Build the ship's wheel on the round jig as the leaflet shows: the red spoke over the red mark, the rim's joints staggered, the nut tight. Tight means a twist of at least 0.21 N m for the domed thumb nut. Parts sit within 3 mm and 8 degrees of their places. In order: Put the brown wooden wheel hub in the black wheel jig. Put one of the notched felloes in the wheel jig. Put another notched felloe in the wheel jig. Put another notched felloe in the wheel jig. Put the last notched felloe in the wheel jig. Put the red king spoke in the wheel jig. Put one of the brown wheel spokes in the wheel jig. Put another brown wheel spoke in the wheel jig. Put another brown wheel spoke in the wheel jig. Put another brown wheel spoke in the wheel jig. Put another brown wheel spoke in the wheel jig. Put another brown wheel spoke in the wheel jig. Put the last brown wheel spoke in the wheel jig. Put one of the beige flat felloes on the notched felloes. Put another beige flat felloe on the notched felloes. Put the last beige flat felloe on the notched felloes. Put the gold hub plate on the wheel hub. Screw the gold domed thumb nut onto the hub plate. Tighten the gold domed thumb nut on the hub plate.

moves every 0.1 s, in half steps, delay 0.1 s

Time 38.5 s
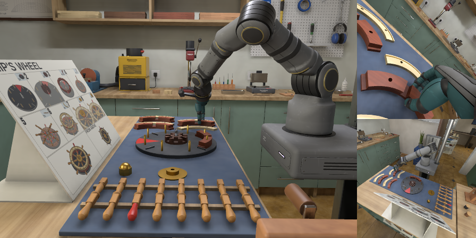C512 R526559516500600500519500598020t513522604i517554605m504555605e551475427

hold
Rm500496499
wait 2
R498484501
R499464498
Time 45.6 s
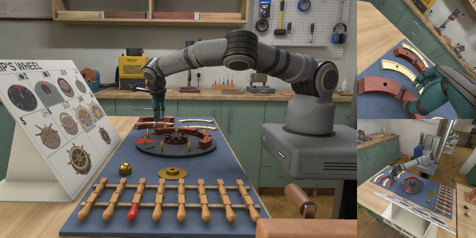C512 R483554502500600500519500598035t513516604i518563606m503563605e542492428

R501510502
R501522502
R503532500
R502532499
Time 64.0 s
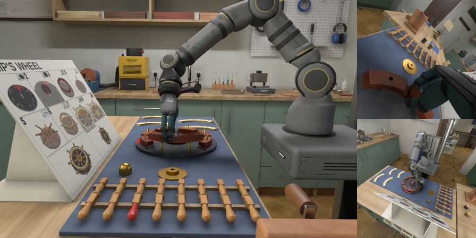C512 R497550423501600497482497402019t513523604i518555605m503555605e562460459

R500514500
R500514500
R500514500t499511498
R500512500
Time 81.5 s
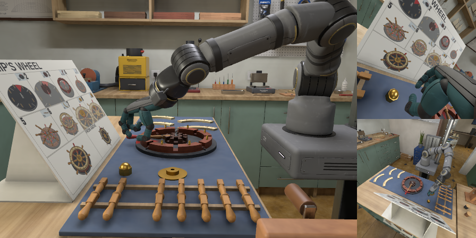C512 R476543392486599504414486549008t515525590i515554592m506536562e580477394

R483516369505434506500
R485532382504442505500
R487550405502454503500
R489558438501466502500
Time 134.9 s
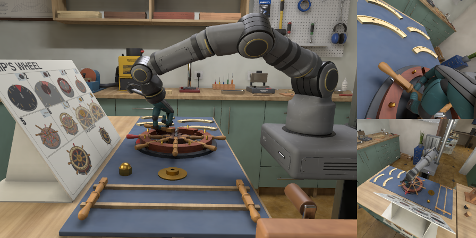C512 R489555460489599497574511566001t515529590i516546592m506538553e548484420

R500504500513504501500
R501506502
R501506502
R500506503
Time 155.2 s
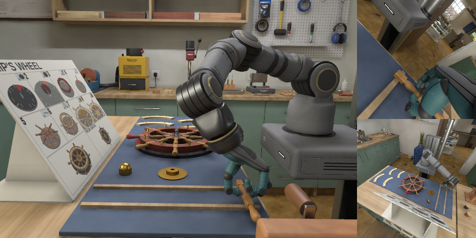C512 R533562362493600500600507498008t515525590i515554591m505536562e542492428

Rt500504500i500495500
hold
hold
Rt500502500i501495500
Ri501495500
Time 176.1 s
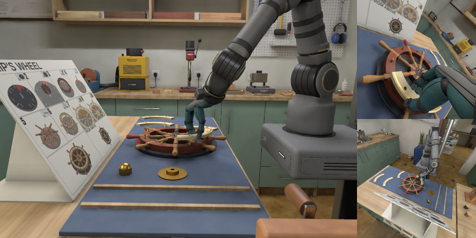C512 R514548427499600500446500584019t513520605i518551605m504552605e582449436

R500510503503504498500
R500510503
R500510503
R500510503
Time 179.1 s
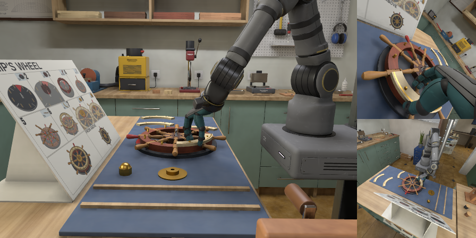C512 R514553428501600501447499585037t513515605i518563605m503566605e578451434

R505454526500504500500
R509452556500512500500
R513462592500522500500
R519474620498530501500
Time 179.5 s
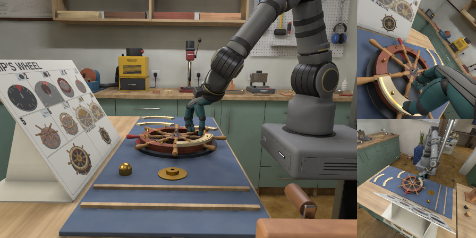C512 R515545435500600501452499588035t513515605i518563605m503563605e584448438

R523488639500538500500
R525496645500544500500
R525498645500548500500
R526500647500550500500
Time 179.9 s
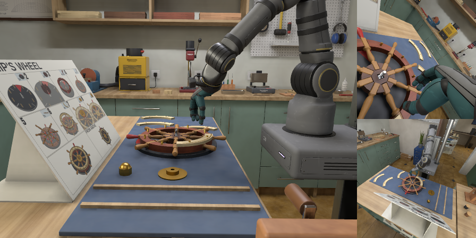C512 R519544459500600500474500597035t513515605i518563605m503563605e588446443

R525500648500550500500
R524502647500550500500
R524512644500546500500
R525524638501542502500
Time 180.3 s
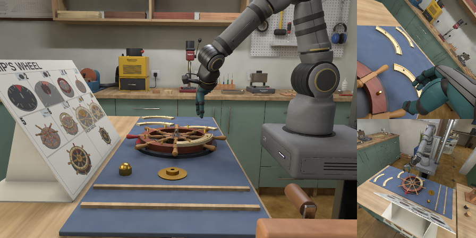C512 R523544480500600499500501600035t513515605i518563605m503563605e586447445

R521542616501534502500
R514556587503526500500
R507558550502516499500
R502550523500510500500
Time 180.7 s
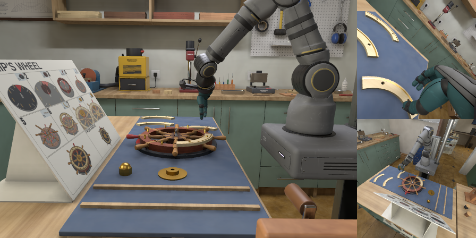C512 R526552500500600500521500598035t513515605i518563605m503563605e575451449

R500532507
hold
hold
hold
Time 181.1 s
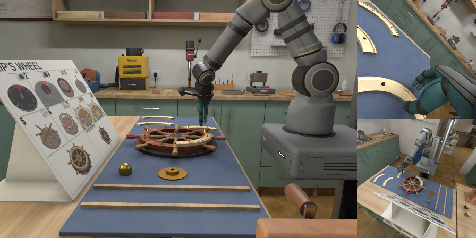C512 R526556501500600500523500597035t513515605i518563605m503563605e572453450

hold
R500508500
R500516500
R500524500
R500524500
R500518500
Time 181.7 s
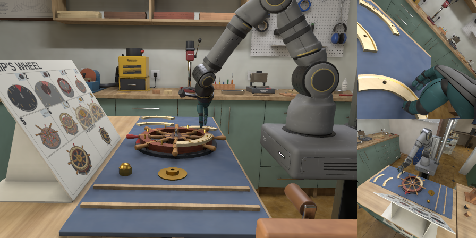C512 R526558501500600500523501597035t513515605i518563605m503563605e570453450

hold
hold
hold
Rt500505500i500495500m500496500
hold
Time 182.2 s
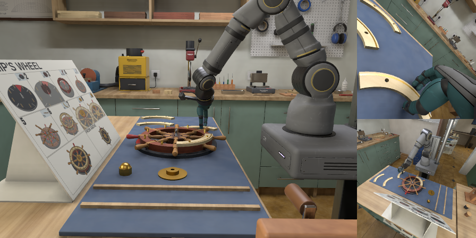C512 R527560501500600500523500597035t513515605i518563605m503563605e569454450

Rm500496500
Rt500505500i500494500m500496501
Rt500505500i500494500m500496501
Rt500506500i500494500m500495500
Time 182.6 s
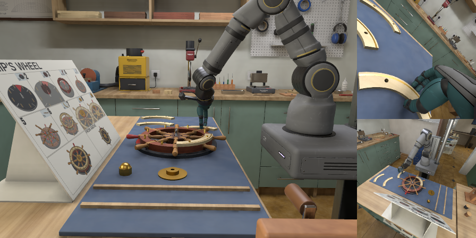C512 R527560501500600500523500597028t513519605i518560606m504558605e569454450

R499504498500500500500t500505500i500492500m500494500
Rt500500499i500492499m500499499
Ri500490499m500499499
Rt500505499i500496499m500497499
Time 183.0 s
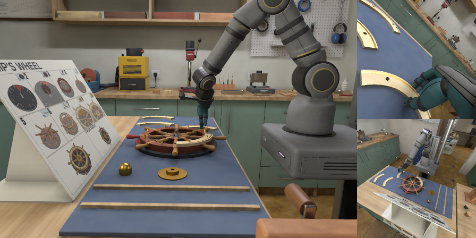C512 R527560501500600501523500597021t513522605i518556606m503556606e569454450

Rt501511498i499493498m500496499
Rt501515497i499490497m500495499
Rt501515496i499489496m500494498
Ri499488496
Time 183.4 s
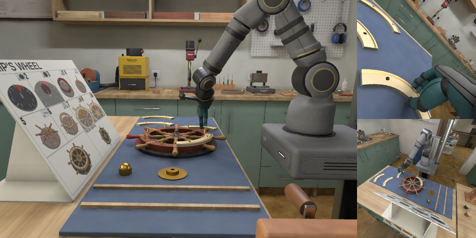C512 R527560501499600501523499597019t513524605i518556606m503555606e569454450

hold
hold
R499488498
R498470497
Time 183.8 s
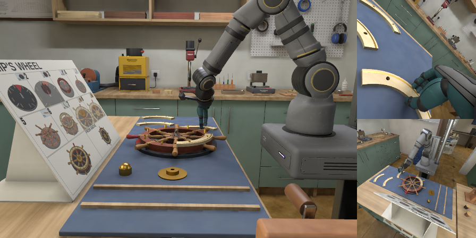C512 R527560501499600501523500597018t513524605i517555606m503555606e569454450

R498444491500508500500
R497428480500518500500
R493426450500534500500
R488438419500548500500
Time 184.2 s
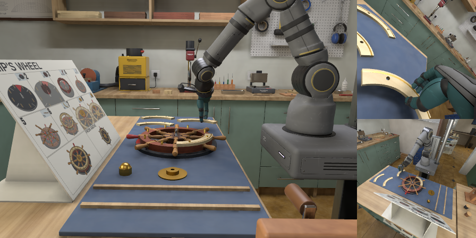C512 R526550497499600501531500595018t513524605i517555606m503555606e575451449

R487458398502558499500
R485478389502562499500
R486492386500562497500
R486500386499562498500
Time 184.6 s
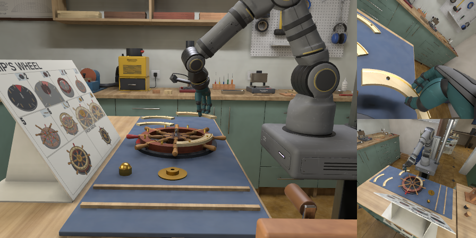C512 R524544482499600502558499582018t513524605i517555606m503555606e574451446

R486506393499554498500
R488512407500544500500
R490520433502530499500
R495524459
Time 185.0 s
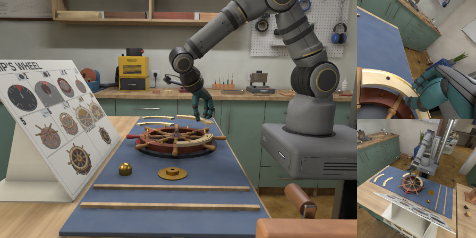C512 R522545465500600502579499561018t513524605i517555606m503555606e568455441

R497518480499508498500
Rt500514496i500490497
hold
hold
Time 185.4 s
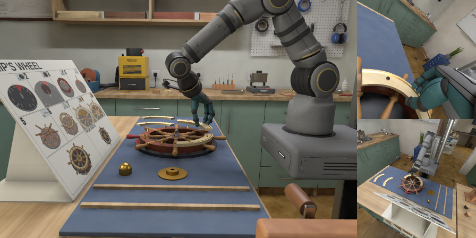C512 R522548461501600502583498556018t513524605i518555606m503555606e565457440

R500502503
R500504503498500501500
R500508503496500501500
R500510503
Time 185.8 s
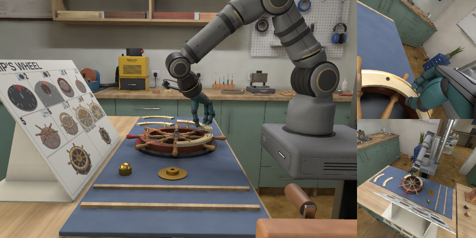C512 R522549461501600501583499556018t512524605i518555606m503555606e565457440

R500510503
R500510503
R500510503
R500510500
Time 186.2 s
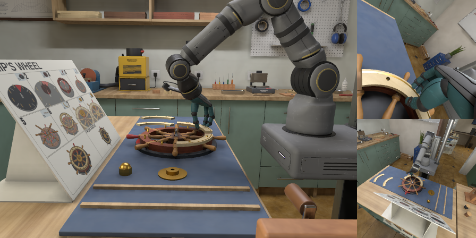C512 R522551461501600500583499556018t512524605i518555606m503555606e564457440

R500510500
R500510500
R498510501
R500508503
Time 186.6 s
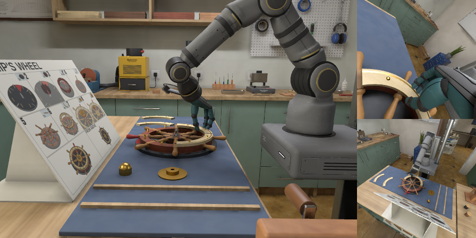C512 R522552461501600500583499556018t512524605i518555606m503555606e564458440

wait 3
R500502500t500512497i500492498m500495499
Rt500505499i500496499m500498499
Rt500499500i500501500m500501500
Rt500499500
Rt500499500i500502500m500502500
Rt500498500i500502500m500502500
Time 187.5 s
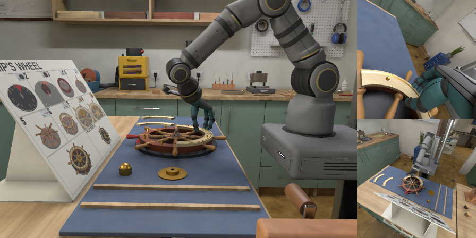C512 R522553461501600500583499556022t512522605i518556606m503556606e563458440

Rt500496500i500505500m500505500
Rt500493500i500507500m500506500
Rt500495500i500505500
hold
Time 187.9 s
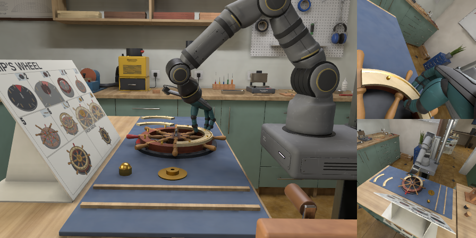C512 R522553461501600500583499557034t512516605i518563606m503562606e563458440

hold
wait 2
R500484503
R498466504
R487454522500496500500
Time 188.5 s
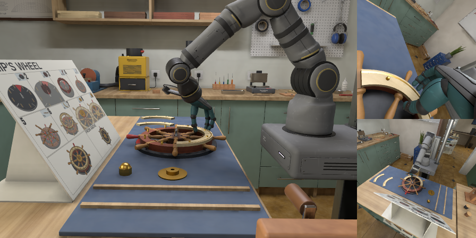C512 R522551461500600500583500556035t512515605i518563606m503563606e564457440

R470452544500488500500
R448462578500476500500
R430474607500466500500
R418488625500456500500
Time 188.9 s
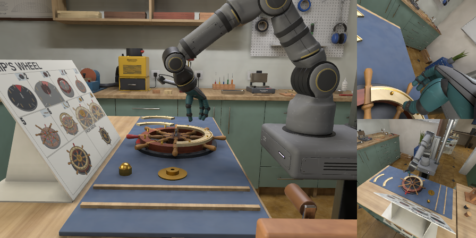C512 R515544472501600500576500565035t512515605i518563606m503563606e563458443

R414494633501450502500
R412498634501444502500
R412500634501442502500
R412508634501444502500
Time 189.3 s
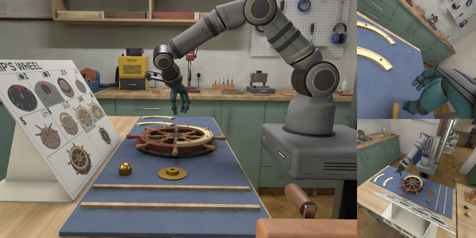C512 R500543494501600500553500585035t512515605i518563606m503563606e556464449

R413518631501448502500
R427536613501456502500
R444554589501466502500
R464560556501476504500
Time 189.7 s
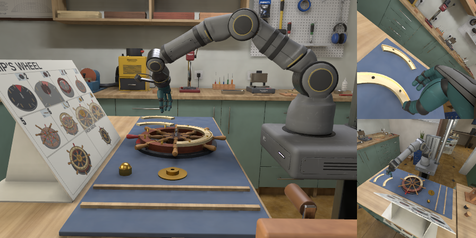C512 R487548513501600500529500596035t512515605i518563606m503563606e549474458

R481556529501486504500
R493540510
hold
hold
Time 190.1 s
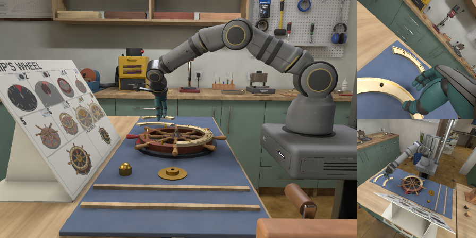C512 R485556517500600500523500597035t512515605i518563606m503563606e547478460

hold
hold
R497508500
R497516500
R499524498e496510508
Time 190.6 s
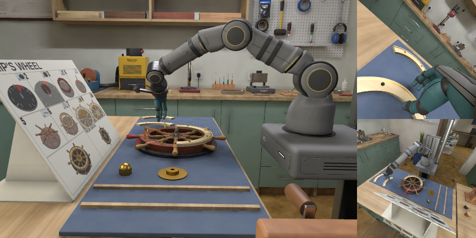C512 R485557517500600500523500597035t512515605i518563606m503563606e547479460

R500524500
R500518500
hold
R500502500
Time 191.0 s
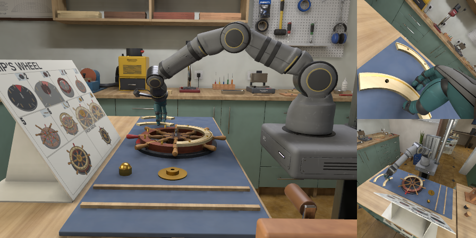C512 R485560517499600500523500597035t512515605i518563606m503563605e546480461

Rm501500500
hold
Ri500499500
Rt500506500i500493500m500495500
hold
Rt500506500i500492500m500495500
Rt500506500i500491499m500494500
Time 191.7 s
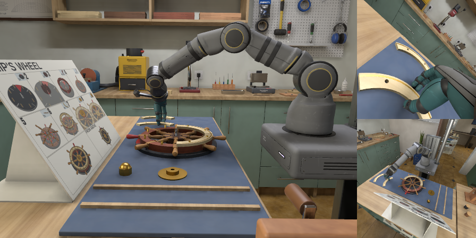C512 R485560517499600500523500597028t512519605i518561606m504560605e546480461

Rt500505500i500491499m500495500
Rt500503500i500491499m500499500
Rt501504499i500496499m500498499
Rt501509498i499494498m500497499
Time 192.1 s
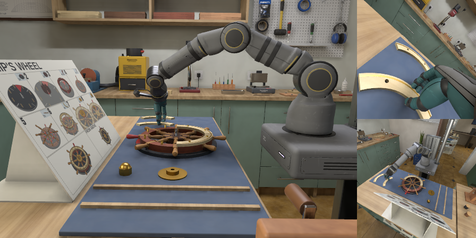C512 R485560517499600500523500597020t512522605i518555606m504556606e546480461

Rt501514496i499491497m500496498
Rm500496498
Rt501514496i500490497m500494498
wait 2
R500484500
R500466497499498498500
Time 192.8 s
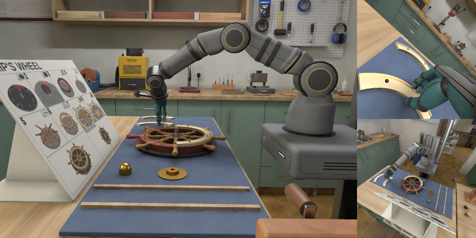C512 R485560517499600500523500597019t512523605i518554606m504555605e546480461

R502440489500492500500
R501424472500482500500
R504424435500466500500
R505438399500450500500
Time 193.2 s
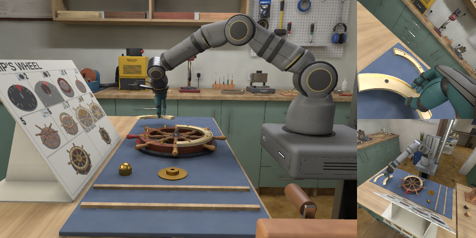C512 R485551514499600500517500599019t512523605i518554606m504555605e549475459

R509462374500440500500
R508480365501434502500
R508494362500434500500
R508500362500436500500
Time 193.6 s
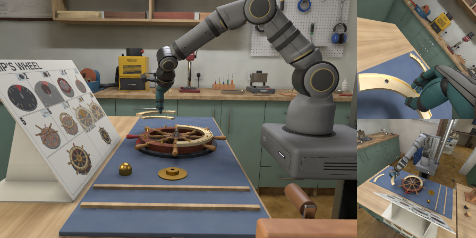C512 R486544494499600500482499598019t512523605i518554606m504555605e559461451

R509506374500446500500
R508510392498458501500
R504518425498472501500
R503522453497484500500
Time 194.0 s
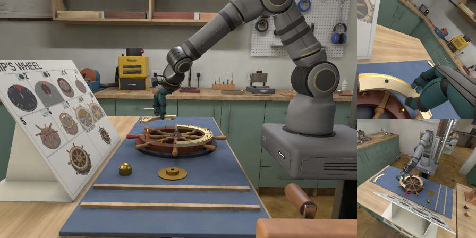C512 R487546471498600500451499587019t512523605i518554606m504555605e568455444

R502518479
R500510493
hold
hold
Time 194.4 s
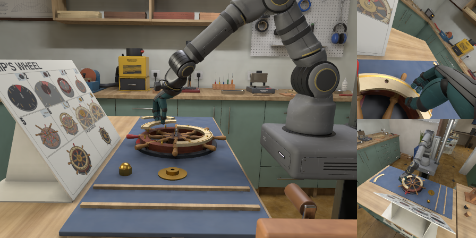C512 R488548468498600499449500586019t512523605i518554606m504555605e567455443

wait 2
R498502501
R500506503
R500510503
R500512503
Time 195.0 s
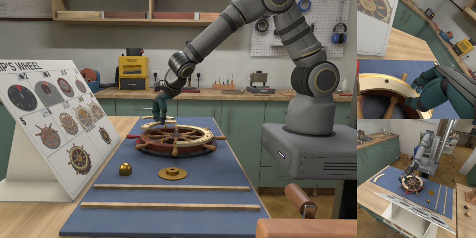C512 R487549469498600499449500586019t512523605i518554606m504555605e567455443

R500512500
R500512500
R500510500
R500510503
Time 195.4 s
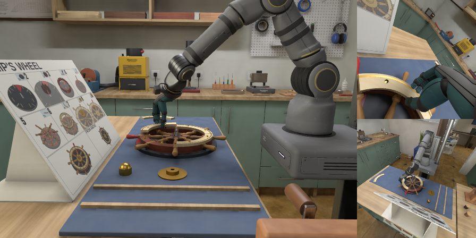C512 R487551469498600499449500586019t512523605i518554606m504555605e566456443

R500510503
R500510500
R500508500
hold
